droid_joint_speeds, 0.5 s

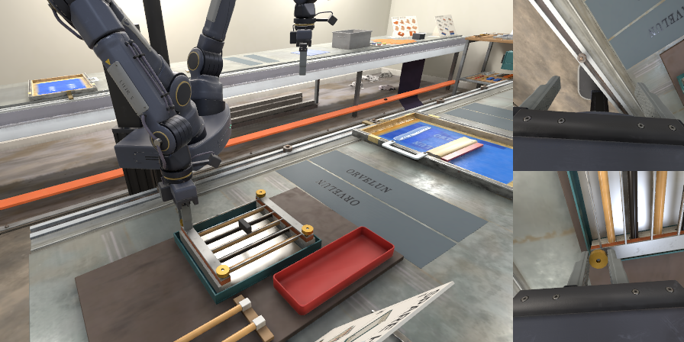R joints 108 24 49 126 -59 31 -50, 175 -475 74, 0 0 -100, 58 -81 0, 26. L joints -33 27 -6 88 -16 75 33, 442 57 330, 0 0 -100, 0 -100 0, 110. Torso joints 590. Base. Camera 440 -1064 544, -13 87 -48, 99 13 -3

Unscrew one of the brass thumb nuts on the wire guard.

[0.19, 0.14, 0.27, -0.01, -0.20, 0.16, -1.84, 0.63, 0.00, 0.01, 0.00, 0.00, 0.00, -0.01, 0.00, 0.00, 0.003, 0.000, 0.000, 0.000]
